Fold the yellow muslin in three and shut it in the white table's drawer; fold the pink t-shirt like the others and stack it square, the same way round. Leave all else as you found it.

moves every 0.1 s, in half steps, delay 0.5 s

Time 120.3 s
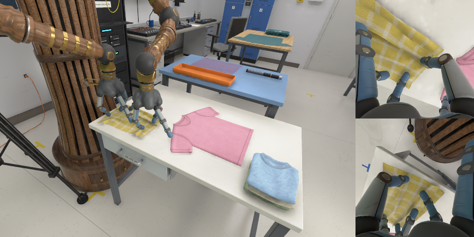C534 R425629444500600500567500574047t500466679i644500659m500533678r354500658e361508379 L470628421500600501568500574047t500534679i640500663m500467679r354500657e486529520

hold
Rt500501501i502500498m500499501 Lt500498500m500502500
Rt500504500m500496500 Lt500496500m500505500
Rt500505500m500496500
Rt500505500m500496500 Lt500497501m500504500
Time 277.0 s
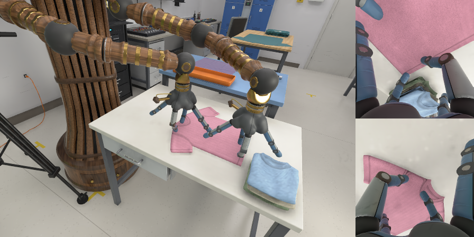C534 R507625418500600500540500592052t500464679i644500660m500536679r355500659e403537412 L568625383500600500530500595052t500536679i644500660m500464679r360500663e526538478

R496500501
hold
L496498501
hold
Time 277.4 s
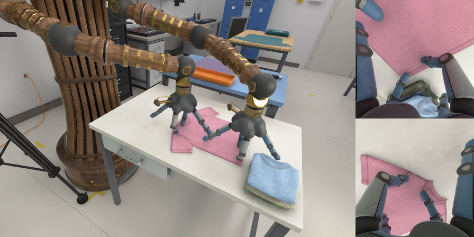C534 R507628417500600500539500592052t500464679i644500660m500536679r355500659e404538414 L568628383500600500530500595052t500536679i644500660m500464679r360500663e526540478

hold
hold
hold
L496496501
Lm500500501
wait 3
R498500502
L496500503m500500499
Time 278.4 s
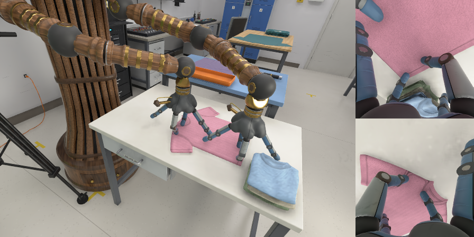C534 R507629417500600500540500592052t500464679i644500660m500536679r355500659e404539414 L568629383500600500530500595052t500536679i644500660m500464678r360500663e526541478

R496502503
L498500502
R496502501t500499500 L498500500
hold
Lm501499501
Rm500501501
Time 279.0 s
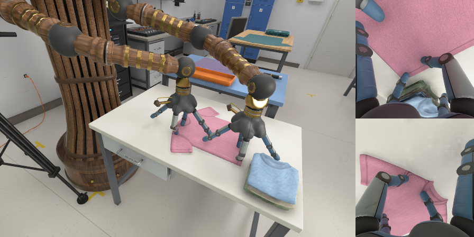C534 R507629417500600500540500592051t500464679i644500660m500535679r355500659e404539414 L568629383500600500530500595051t500536679i644500660m500465679r360500663e526541478

Rt500501501i502500498m500498501r499500499 Lt500498501i502500498m500501501
Rt500504501m500496501 Lt500496500m500504500
Rm500495500 Lt500495500m500504500
Rt500505500m500495500 Lt500495500m500505500
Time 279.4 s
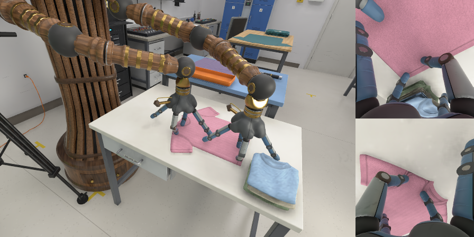C534 R507629417500600500540500592051t500464678i644500660m500535678r355500659e404539414 L568629383500600500530500595051t500535679i644500660m500465678r360500663e526541478

Rt500506500m500495500 Lt500495500m500504500
Rt500505500m500495500 Lt500495500m500504500
Rt500505500m500495500 Lt500495500m500504500
Rt500505500m500495500 Lt500495500m500504500
Rt500505500m500496500 Lt500496500m500504500
Rt500504500m500496500 Lt500496500m500504500
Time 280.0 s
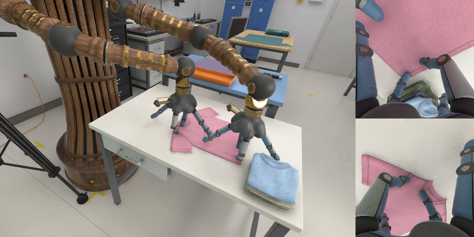C534 R507629417500600500540500592042t500469679i643500661m500530679r356500659e404539414 L568629383500600500530500595041t500530679i643500661m500469678r360500663e526541477

Rt500504500m500496500 Lt500496500m500504500
Rt500504500m500496500 Lt500496500m500504500
Rt500504501m500496501 Lt500496500m500504500
Rt500504501m500496501 Lt500496500m500504500
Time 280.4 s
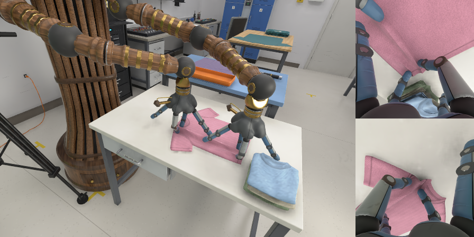C534 R507629417500600500540500592028t500477679i643500661m500524679r356500659e404539414 L568629383500600500530500595030t500523679i643500661m500474678r360500663e526541477

Rt500504500m500496500 Lt500496500m500504500
Rt500505500m500495500 Lt500496500m500504500
Rt500505500m500495500 Lt500496500m500504500
Rt500504500m500496500 Lt500496500m500504500
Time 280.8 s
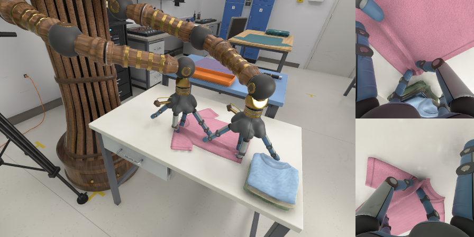C534 R507629417500600500540500592017t500483678i643500661m500519678r356500659e404539414 L568629383500600500530500595020t500518678i643500661m500479678r360500663e526541478

Rt500505500m500495500 L498500502t500496500m500504500
Rt500506497m500492496 Lt500496500m500504500
Rt500516490i499500500m500477486r502500501 Lt500495500m500505500
Rt500526482i496500503m500464473r505500504 Lt500494500m500505500
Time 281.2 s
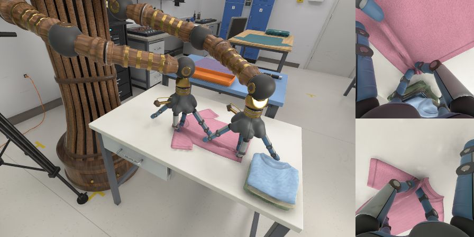C534 R507629417500600500540500592005t500489678i643500661m500513678r356500659e404539414 L568629383500600500530500595010t500513678i643500661m500483678r360500663e526541478

Rt500529480i493500505m500461470r508500506 Lt500494497m500507496
Ri495500504r506500505 Lt500483490i500501500m499523486r497500498
Ri497500502r504500503 Lt500473482i496500503m499536474r501500501
Ri499500501r502500501 Lt500470479i493500506m499540470r505500504
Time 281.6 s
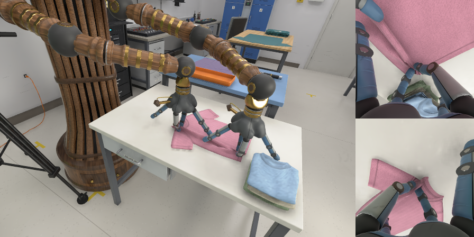C534 R507628417500600500540500592001t500491680i643500661m500512680r356500659e404539414 L568629383500600500530500595002t500509679i643500661m500487679r360500663e526541478

Li492500506r508500506
Ri497500502r502500501 Li494500504r508500506
Ri498500501r505500503 Lr506500504
Rr506500503 Li494500503r506500504
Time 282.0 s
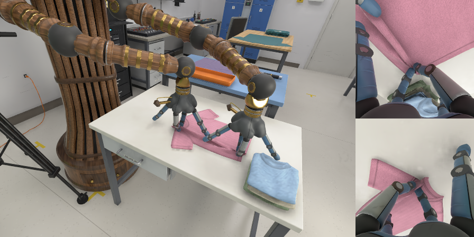C534 R507629417500600500540500592000t500491680i631500669m500511679r368500669e404539414 L568629383500600500530500595000t500507680i642500661m501488680r360500663e526541478

Ri498500501r505500503 Li493500504
Ri496500502r504500502 Li493500504r505500503
Rr505500502 Li492500504
Ri496500502r503500502
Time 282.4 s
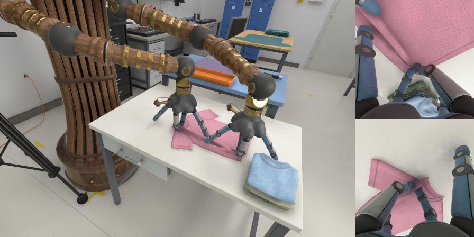C534 R507629417500600500540500592000t500491680i630500670m500511679r370500670e404539414 L568628383500600500530500595000t500507680i632500669m500488680r366500668e526541478

Ri496500502r504500502 Li495500502r503500501
Ri496500502 Li495500502r503500501
Ri496500502r501500500 Lr503500502
Ri497500501r501500500 Lr505500502
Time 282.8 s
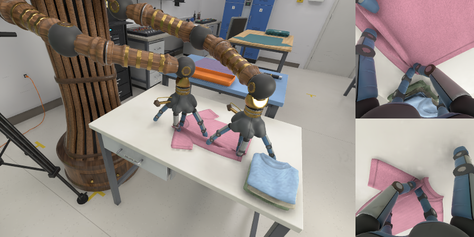C534 R507629417500600500540500592000t500491680i627500672m500511679r376500674e404539414 L568628383500600500530500595000t500507680i625500673m500488680r372500672e526541478

Ri497500501r502500500 Lr504500502
Ri497500501r503500501 Lr502500501
Ri497500501 Lr503500501
Lr502500501
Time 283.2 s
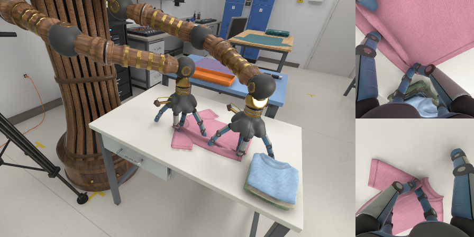C534 R507629417500600500540500592000t500491680i621500675m500511679r382500676e404539414 L568628383500600500530500595000t500507680i618500676m500488680r377500674e526541478

hold
Lr502500500
Lr502500500
hold
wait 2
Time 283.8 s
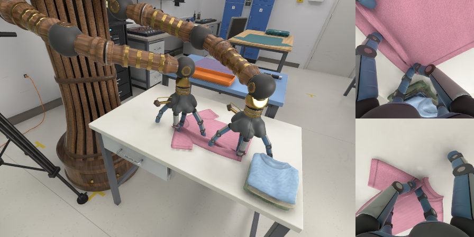C534 R507629417500600500540500592000t500491680i615500677m500511679r385500677e404539414 L568628383500600500530500595000t500507680i616500677m500488680r385500677e526541478

R496500503 L496500501
R496498503 L496496501
R496492503 L498490502
R496484503 L498484502
R496480501 L496478503
R496478503 L496478503
R496478503e507484505 L498480502
R498480502e509488509 L498480502
R498482500e507496509 L496480503
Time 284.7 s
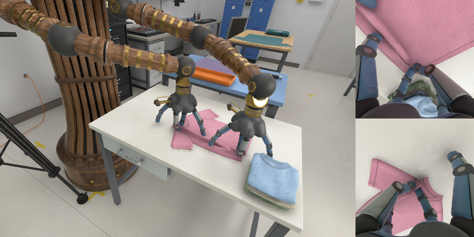C534 R507628417500600500540500592000t500491680i615500677m500511679r385500677e404539414 L568628383500600500530500595000t500507680i616500677m500489680r385500677e526540478

R496482503 L496482503
R496486503 L498484502
R498490502 L498488500
hold
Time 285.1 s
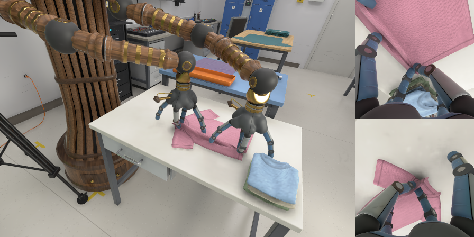C534 R507623417500600500540500592000t500491680i615500677m500511679r385500677e404536413 L568623383500600500530500595000t500507680i615500677m500489680r385500677e527539479

R496496501
L496496503
L496496503
R496498503
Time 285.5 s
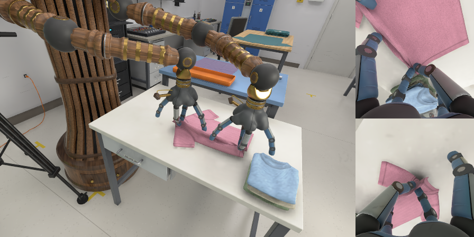C534 R507621417500600500540500592000t500491680i615500677m500511679r385500677e403534412 L568620383500600500530500595000t500507680i615500677m500489680r385500677e527537480

hold
hold
hold
hold
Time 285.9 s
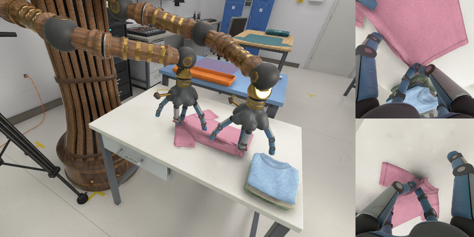C534 R507620417500600500540500592000t500491680i615500677m500511679r385500677e404534412 L568620383500600500530500595000t500507680i615500677m500489680r385500677e527537480

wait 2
L498496502
R496494503 L498492502
R498488502 L498488502
R498484500 L496486501
R496482503 L496482501
R496480503 L498478502e498488488
R496476503 L498476502
R496474503 L496474503
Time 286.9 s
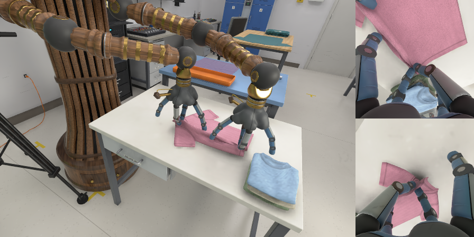C534 R507620418500600500540500592000t500491680i615500677m500511679r385500677e403534412 L568619383500600500530500595000t500507680i615500677m500489680r385500677e527537480

R498472502 L496470503
R498470502 L497468505
R496468503 L497468505
R494468503 L498468502
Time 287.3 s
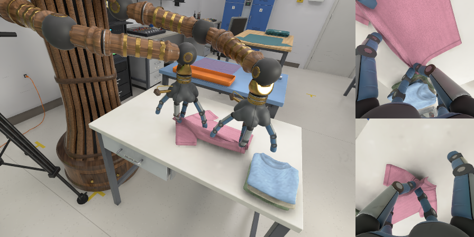C534 R507616418500600500539500592000t500491680i615500677m500511679r385500677e403532411 L568616384500600500530500595000t500507680i615500677m500489680r385500677e528534480

R494468503e507484505 L498468502
R496468503e507482507 L496468503
R496468503e507484507 L496468503
R494470503 L496468503
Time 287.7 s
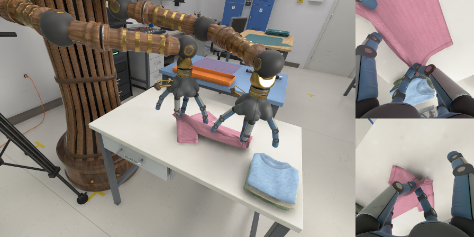C534 R508610418500600500540500592000t500491680i615500677m500511679r385500677e403529410 L568610384500600500530500595000t500507680i615500677m500489680r385500677e529532481

R494470503 L496468503e497484494
R494470503 L494468503e499480490
R494470503 L494468503e497488492
R494470503 L494470503e497490492
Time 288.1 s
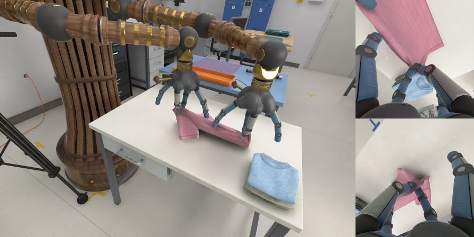C534 R507603418500600500540500592000t500491680i615500677m500511679r385500677e403525409 L568603384500600500530500595000t500507680i615500677m500489680r385500677e529529482

R493468505 L492470503e497492494
R491470505 L491468505e499494492
R489468506 L489468506e499492494
R487470506 L489470506e499486496
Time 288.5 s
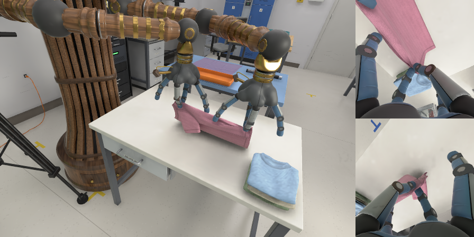C534 R507597419500600500540500592000t500491680i615500677m500511679r385500677e402522408 L567597384500600500530500595000t500507680i615500677m500489680r385500677e530524483

R487470506 L487470508e500490500
R487470506 L487468508e500492500
R485472508 L485470508e502492498
R483472508 L485470508e499488496
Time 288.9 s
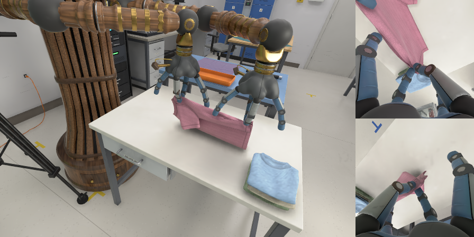C534 R506591419500600500540500592000t500491680i615500677m500511679r385500677e401518407 L566590385500600500530500595000t500507680i615500677m500489680r385500677e530522484

R483472508 L483472508
R483472508 L483472508
R483472508 L483472508
R483474508 L483474508
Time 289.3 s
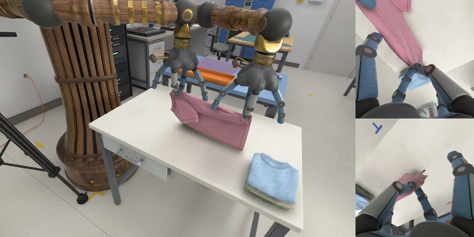C534 R503584420500600500540500592000t500491680i615500677m500511679r385500677e399515405 L564584386500600500530500595000t500507680i615500677m500489680r385500677e531518486

R483476508 L483474508
R483478508 L483476508
R481478509 L483478508
R481478509 L481478509
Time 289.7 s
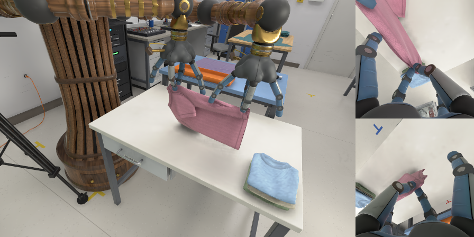C534 R500578422500600500540500592000t500491680i615500677m500511679r385500677e397512402 L560578388500600500530500595000t500507680i615500677m500489680r385500677e532515489

R481478509 L481478509
R481480509 L479478509
R479480507e493488495 L479480509
R479482507e493488495 L479482509
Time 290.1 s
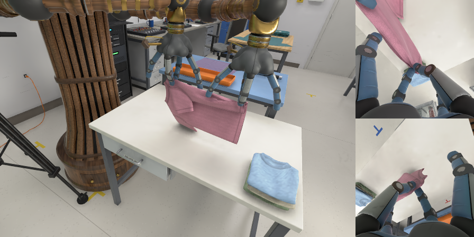C534 R497574424500600500540500592000t500491680i615500677m500511679r385500677e395510400 L557573389500600500530500595000t500507680i615500677m500489680r385500677e532513491

R479484507 L481482507
R481486509 L481484507
R483486506 L483486506e499494496
R483488506 L485488506e499494496
